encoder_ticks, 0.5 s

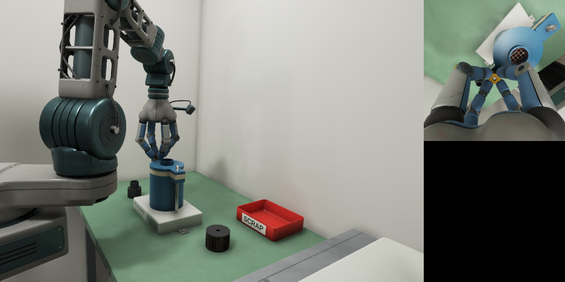R joints 39 -64 1 119 0 59 -139, 466 25 176, 0 0 -100, -96 27 0, 18, tips 0 -19 156, 19 0 156, 0 18 156, -18 0 156. Torso joints 580. Base. Camera -60 -621 375, 75 63 -19, 65 -76 5
2495,1315,2063,3407,2047,2723,465,18,0,-19,156,19,0,156,0,18,156,-18,0,156,580,0,0,2048

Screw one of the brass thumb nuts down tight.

2462,1357,2044,3427,2047,2720,1230,4,0,-11,152,5,0,149,0,3,148,-3,0,148,580,0,0,2048
